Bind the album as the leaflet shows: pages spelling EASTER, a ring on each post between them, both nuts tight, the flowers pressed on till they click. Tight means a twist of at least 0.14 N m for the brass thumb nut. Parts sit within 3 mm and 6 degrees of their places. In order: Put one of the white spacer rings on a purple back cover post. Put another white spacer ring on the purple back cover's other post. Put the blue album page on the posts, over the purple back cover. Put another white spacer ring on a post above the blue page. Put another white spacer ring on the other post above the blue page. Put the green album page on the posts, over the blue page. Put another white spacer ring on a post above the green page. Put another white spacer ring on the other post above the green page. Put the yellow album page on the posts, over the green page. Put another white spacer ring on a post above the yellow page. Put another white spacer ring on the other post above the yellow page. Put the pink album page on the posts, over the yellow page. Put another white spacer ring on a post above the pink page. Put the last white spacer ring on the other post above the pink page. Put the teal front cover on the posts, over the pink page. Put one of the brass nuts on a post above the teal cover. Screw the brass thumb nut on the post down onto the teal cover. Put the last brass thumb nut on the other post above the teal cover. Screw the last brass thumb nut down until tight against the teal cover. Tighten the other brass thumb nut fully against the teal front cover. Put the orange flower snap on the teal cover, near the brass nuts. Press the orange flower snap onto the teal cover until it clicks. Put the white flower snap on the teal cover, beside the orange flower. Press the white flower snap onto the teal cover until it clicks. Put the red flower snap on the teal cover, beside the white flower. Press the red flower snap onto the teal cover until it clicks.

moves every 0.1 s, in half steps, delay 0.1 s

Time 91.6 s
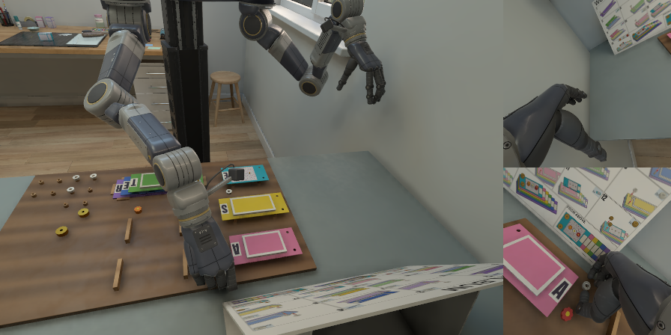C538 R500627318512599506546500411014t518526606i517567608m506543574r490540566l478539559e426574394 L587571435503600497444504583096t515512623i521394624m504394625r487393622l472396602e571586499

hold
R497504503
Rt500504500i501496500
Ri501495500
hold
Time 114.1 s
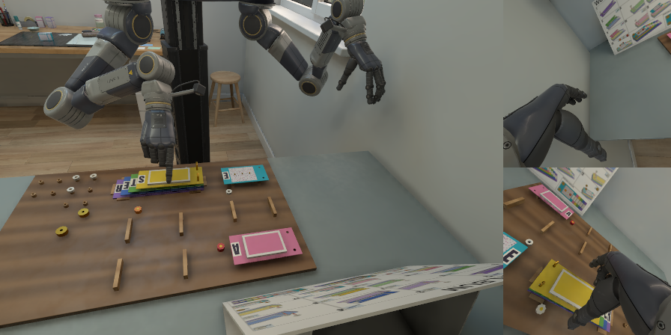C538 R459608381498600499522499402072t515487623i515605624m506544576r490540566l479539559e384591416 L587571435503600497444504583096t515512623i521394624m504394625r487393622l472396602e570585499

R471500496500512498500t500513501i500483496
R455502491502518498500t500511498i500486489
R442502488501524496500t500511491i501488484
R432500486499528494500t501514483i501490488e468508542
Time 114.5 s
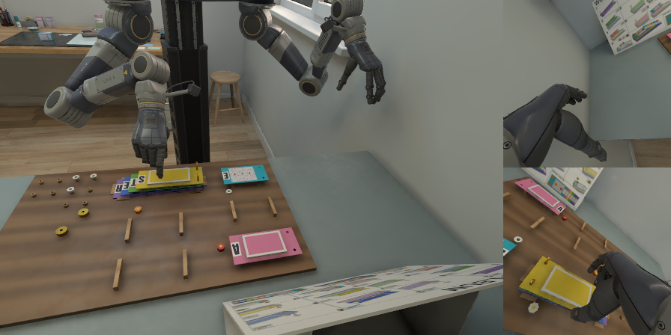C538 R454608380500600499513499401048t515502624i515585620m506544575r490540566l479539559e381592419 L587571435503600497444504583096t515512623i521394624m504394625r487393622l472396602e570585499

R425500485499530494500i502490494e466508544
R423502486501532496500t501511490i501490498e473508545
R423502486501534496500t501510497i501494500e479508543
R423502484499534494500t501509499i500498500e481508545
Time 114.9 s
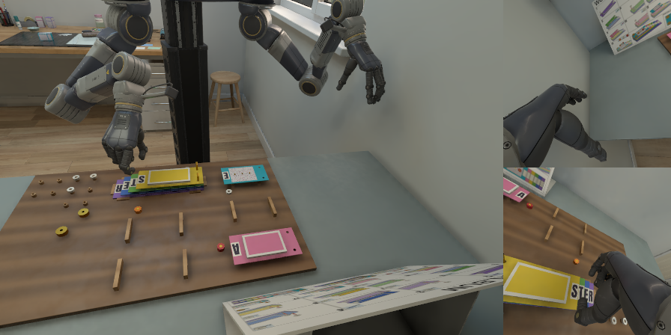C538 R438608377504600499490499400026t516517607i517571608m506544575r490540566l479539559e374594430 L587571435503600497444504583096t515512623i521394624m504394625r487393622l472396602e571586499

R421502484499532494500t499500499i500497499m500500498r500500499l500500499
R421502486499532496500t499498500i500498500m500500499r499500500l500500501
R423502486499532496500t500499500
R425502485497532495500t501503500r500500501e492504530
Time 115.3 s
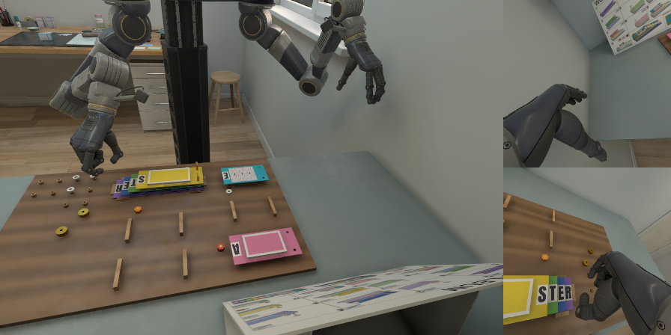C538 R421609373508600497466500406019t516522606i517567607m506544573r490540565l478539559e370596440 L587571435503600497444504583096t515512623i521394624m504394625r487393622l472396602e571586499

R425504485497534495500t501505500l501500500e492504530
R424510488497534497500t500501499i500498499e498506529
R436520489497528497500t500501499i500497499m500500498r500500497l501501498e503510532
R453534492498518498500i500499500m500500501r500500499l500500499
